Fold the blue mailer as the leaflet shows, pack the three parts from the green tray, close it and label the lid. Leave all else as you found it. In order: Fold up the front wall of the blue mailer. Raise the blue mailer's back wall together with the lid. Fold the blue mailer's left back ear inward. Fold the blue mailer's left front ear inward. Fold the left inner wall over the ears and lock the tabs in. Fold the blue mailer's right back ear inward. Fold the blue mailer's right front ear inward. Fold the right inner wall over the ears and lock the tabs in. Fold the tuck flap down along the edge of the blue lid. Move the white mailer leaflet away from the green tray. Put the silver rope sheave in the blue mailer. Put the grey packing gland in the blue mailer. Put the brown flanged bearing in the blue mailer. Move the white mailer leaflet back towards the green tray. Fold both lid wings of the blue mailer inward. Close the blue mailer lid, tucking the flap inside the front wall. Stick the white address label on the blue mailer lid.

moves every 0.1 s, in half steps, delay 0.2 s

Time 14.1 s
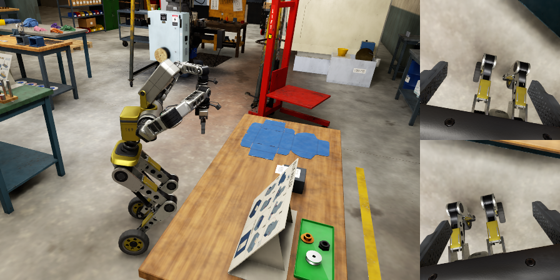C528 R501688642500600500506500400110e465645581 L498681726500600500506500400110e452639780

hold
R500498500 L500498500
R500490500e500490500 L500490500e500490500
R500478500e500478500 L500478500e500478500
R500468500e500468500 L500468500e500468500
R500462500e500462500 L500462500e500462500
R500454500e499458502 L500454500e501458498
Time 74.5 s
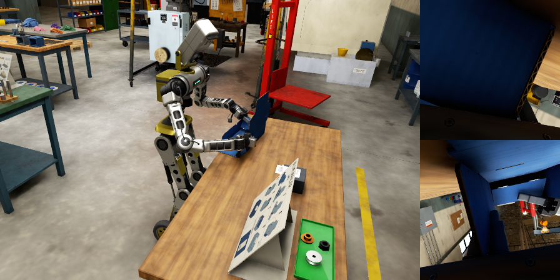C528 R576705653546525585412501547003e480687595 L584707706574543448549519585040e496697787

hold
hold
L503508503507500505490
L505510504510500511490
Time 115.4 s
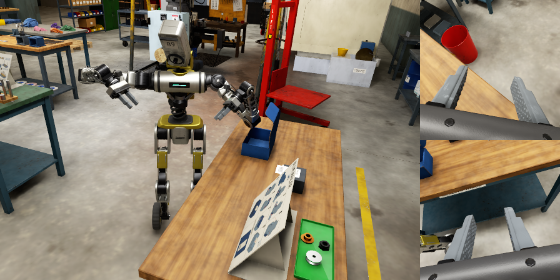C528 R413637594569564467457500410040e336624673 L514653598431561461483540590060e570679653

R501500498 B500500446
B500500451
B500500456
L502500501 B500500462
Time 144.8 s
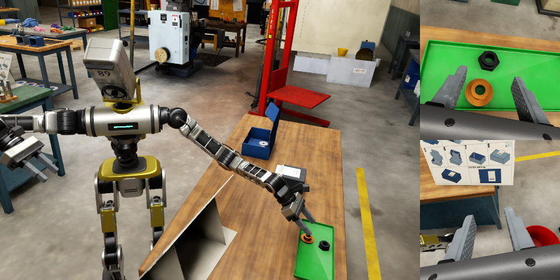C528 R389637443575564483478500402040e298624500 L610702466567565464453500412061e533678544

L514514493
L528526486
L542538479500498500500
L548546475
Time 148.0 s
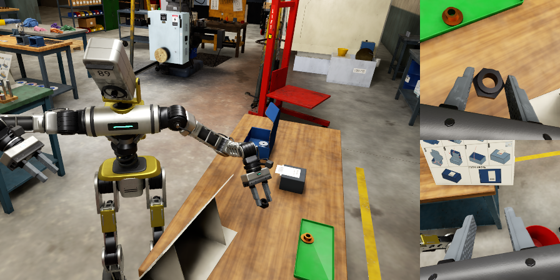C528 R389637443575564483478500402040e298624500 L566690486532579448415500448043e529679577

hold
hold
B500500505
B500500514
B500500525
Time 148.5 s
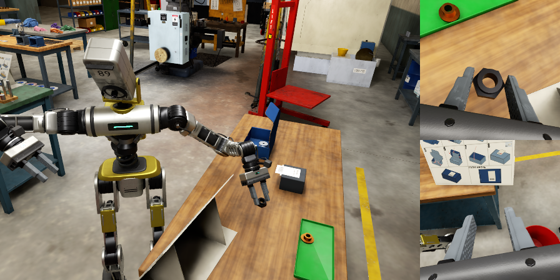C528 R389637443575564483478500402040e298624500 L565690486532579448414500448043e528679577

R502500501 L502500501 B500500534
B500500543
L501500503 B500500551
R503500499 B500500559
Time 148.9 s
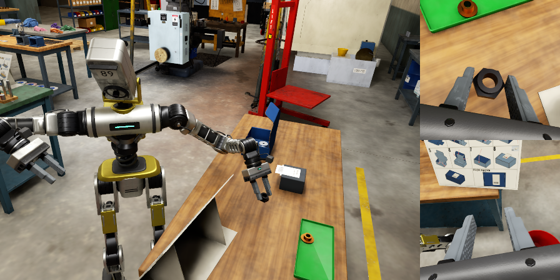C528 R397637442576564488485500401040e302624492 L569690497535579450418500442043e527679585

B500500565
B500500570
B500500573
B500500576
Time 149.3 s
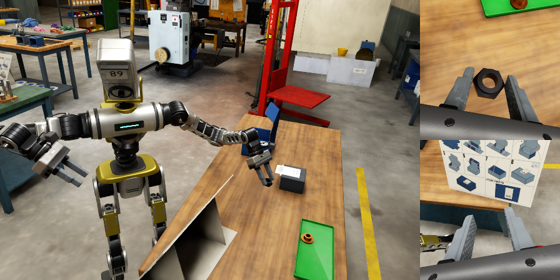C528 R418637440577564502503500400040e316624472 L577690525543579457430500429043e520679604

L499500502 B500500578
B500500578
B500500577
L500498500 B500500574
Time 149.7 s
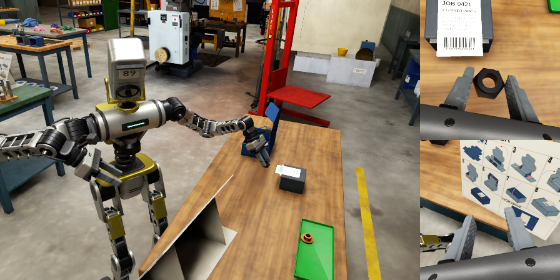C528 R445637444574564520526500403040e338624451 L580690564552579468448500414043e506680627

B500500570
B500500565
B500500560
L501500498 B500500552
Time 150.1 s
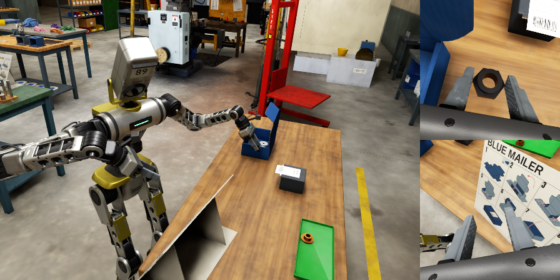C528 R473637455566564538550500413040e371624434 L573690606559579482472500404043e483680649

B500500544
R498500499 B500500535
B500500526
L501498498 B500500516
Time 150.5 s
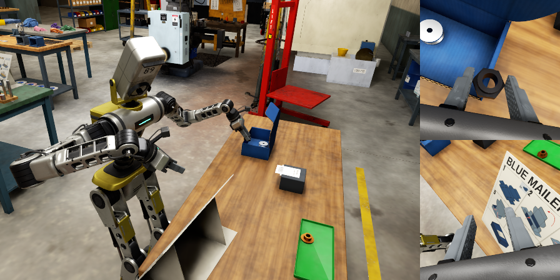C528 R487637464561564547561500421040e385624429 L565690627561579491485500401043e472680656

R497500497 L502498496
hold
hold
hold
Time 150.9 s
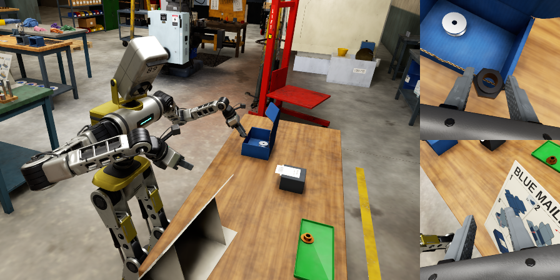C528 R491637468558564550566500425040e392624428 L561690635561579494491500400043e466679659

hold
L521500503500508500500
L545502507500518500500
L579506509500530500500
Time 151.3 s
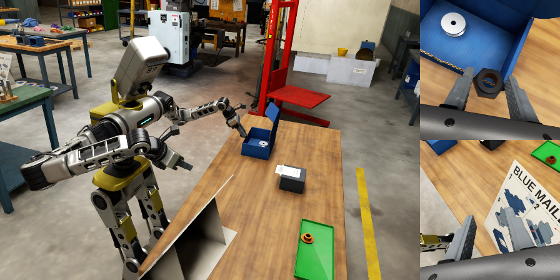C528 R491637467558564550565500424040e391624428 L561690634561579494490500401043e467679659

L602512512500538500500
L595528513501534498500
L575548509499524497500
L548570501499514497500
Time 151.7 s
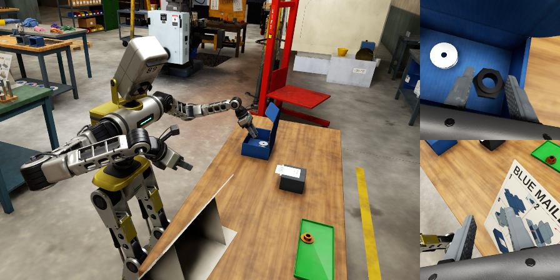C528 R491637467558564550565500424040e391624428 L580693637557579480467500406043e478672660

L526582496
L511574496
L503554497
L501532498
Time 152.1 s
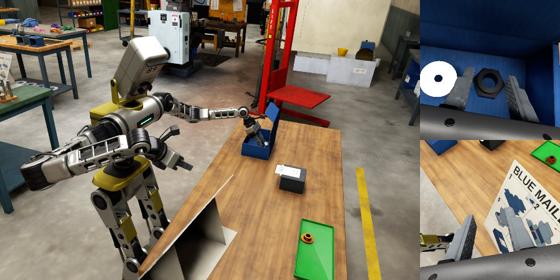C528 R491637467558564550565500424040e391624428 L589708637556579474459500409043e486673655

L500518500
hold
L500502500500500500511
hold
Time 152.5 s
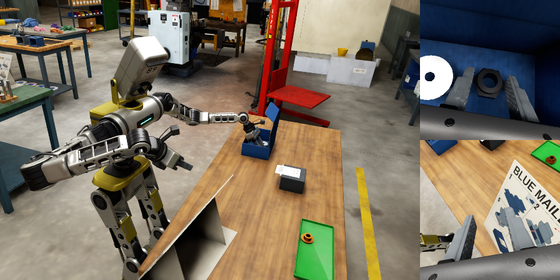C528 R491637467558564550565500424040e391624428 L589715637556579474459500409043e486676652

hold
hold
L498496499
L498474499
L497446501
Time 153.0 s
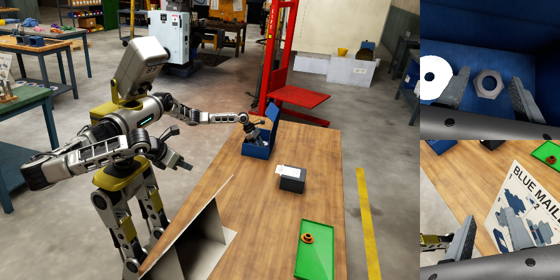C528 R491637467558564550565500424040e391624428 L589715637556579474459500409054e486676652

L488420503
L475406502500496500493
L452420499501486503500
L429448493500476504500e452504525
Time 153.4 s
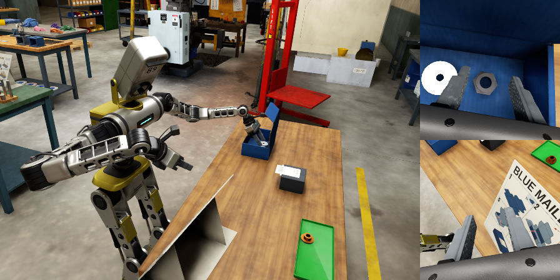C528 R491637467558564550565500424040e391624428 L587701637557579475459500409054e486672656

L411474489500468504500e438528512
L403490488500464504500
L423496492501470503500
L450498495501480503500
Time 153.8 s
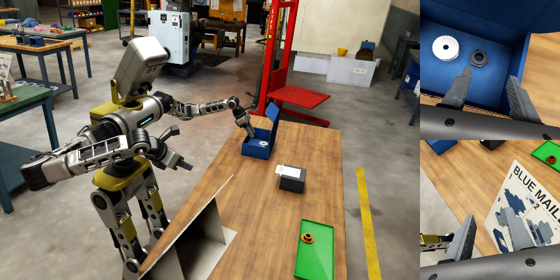C528 R491637467558564550566500424040e391624428 L571691635558580487478500402047e476672661

L477502498
L494502499
hold
hold
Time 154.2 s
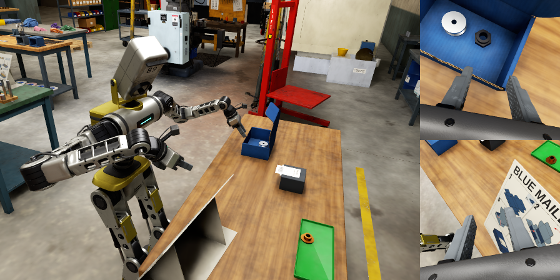C528 R491637467558564550566500424040e391624428 L561690635559581495490500400047e468676661

hold
B500500499
B500500494
B500500485
B500500475
R498500499 L501500498 B500500465
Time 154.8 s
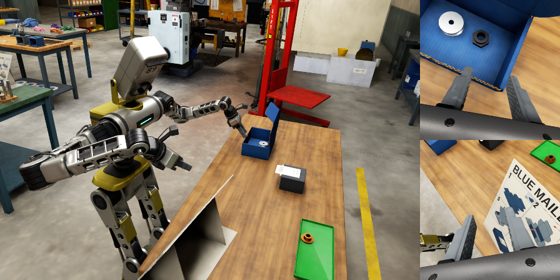C528 R490637466559564549564500424040e390624428 L562690633558581494489500401047e469676660

B500500455
B500500446
L501500498 B500500439
R498500499 B500500433
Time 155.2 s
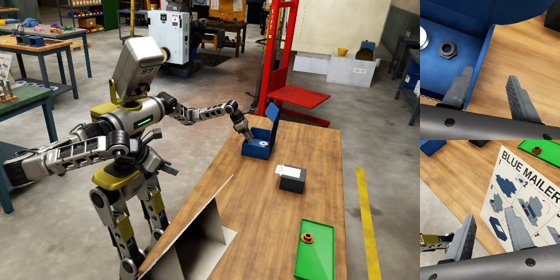C528 R478637458564564542555500416040e377624432 L570690614557581487477500403047e479676654

B500500428
L498498499 B500500425
B500500423
B500500422
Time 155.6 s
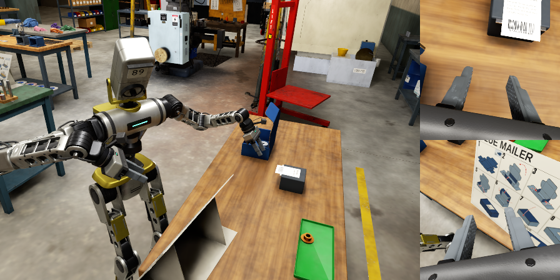C528 R453637446572564525533500406040e346624446 L580690575552581473454500411047e503676634

L500500500 B500500423
B500500426
B500500430
B500500436
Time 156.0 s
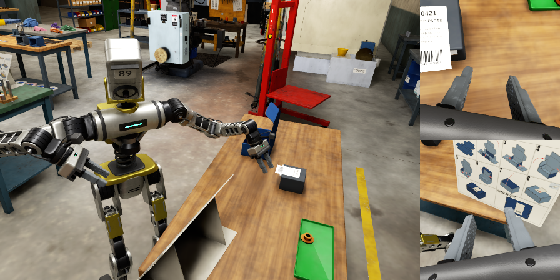C528 R429637441576564510513500401040e327624461 L580690541545581463437500423047e516676617

B500500442
B500500450
B500500458
L501500503 B500500468
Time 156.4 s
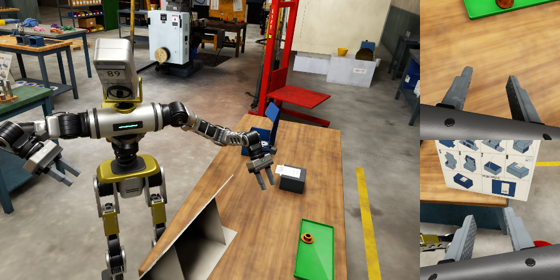C528 R404637441577564493492500400040e307624485 L573690507537581454422500437047e527676592

R503500499 B500500478
B500500489
R503500499 L501500503
hold
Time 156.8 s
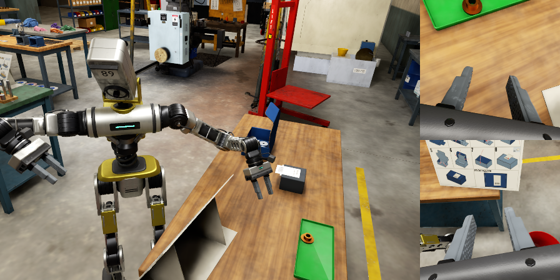C528 R396637442576564488484500401040e302624493 L569690496533581452418500443047e530676584

hold
hold
L518504488502498501500
L542508475502496501500
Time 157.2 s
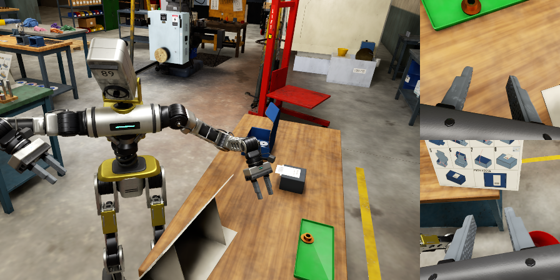C528 R396637442576564488484500401040e302624493 L569690496533581452418500443047e529676584

L571514457503494503500
L593520443505492504500
L595518444504490502500
L585514450504490502500
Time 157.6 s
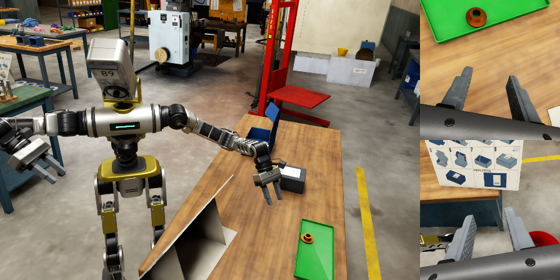C528 R396637442576564488484500401040e302624493 L581693489533583455420500440047e534672578

L576512457503492503500
L561510466502494501500
L539508476500496500500
L516504488500498500500
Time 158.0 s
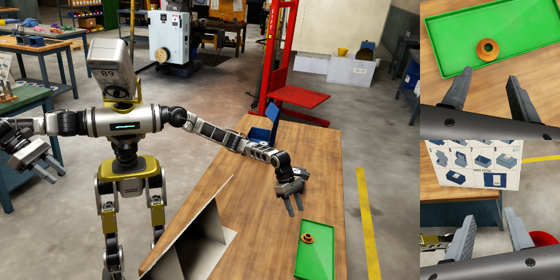C528 R396637442576564488484500401040e302624493 L599696478534585459424500435047e541665561

hold
hold
L507516490
L514534482
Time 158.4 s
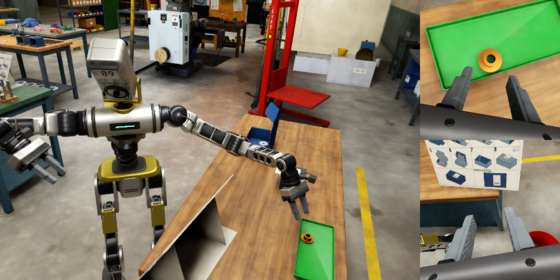C528 R396637442576564488484500401040e302624493 L603697476535585460425500434047e541665554

L522552475
L526562470
L524556471
L519544478
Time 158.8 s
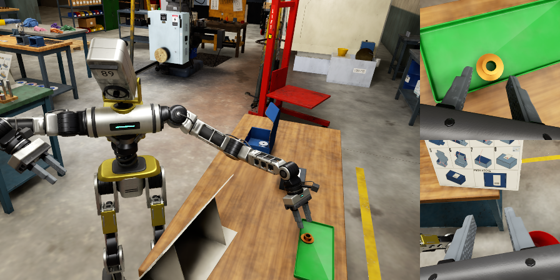C528 R396637442576564488484500401040e302624493 L607708471535585460425500434047e539666545

L513528486
L506518492
hold
L501502498500500500460
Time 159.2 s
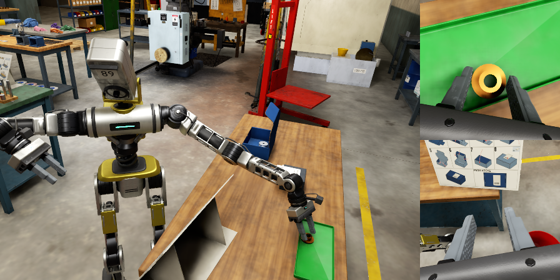C528 R396637442576564488484500401040e302624493 L610714468535585460425500434047e537666538

L500500500500500500460
L500500500500500500470
hold
L500498500
